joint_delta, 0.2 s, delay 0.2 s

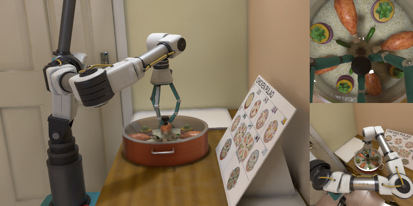R joints 108 61 -78 113 -82 104 -78, 491 -235 120, 0 0 -100, 65 -76 0, 31, tips 0 -23 198, 19 11 199, -18 11 199. Torso joints 171. Base. Camera 564 -1601 549, -7 96 -25, 100 6 -7

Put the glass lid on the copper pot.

R531487518483529537505524t500490501i511507500m489507500 B500500500
